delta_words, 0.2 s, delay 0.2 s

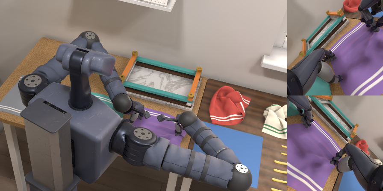R 253 1334 1184, 0 100 0, 11 0 99, 0, tips 13 50 118, 22 41 122, 7 55 122, -10 43 56, -22 42 51. L 71 1340 1241, 0 100 0, -47 0 -88, 62, tips 15 -9 125, 21 -86 125, 4 -86 125, -12 -87 122, -28 -89 109. Base. Camera 2144, 5 69 72, 100 -8 0

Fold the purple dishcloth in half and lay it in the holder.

R right 0t506521487i495487492m498490494r500500500l500500500 L down 5 tipaway 0 open 1t500501500i500499500m500501500r500500500l500500499 B500500500
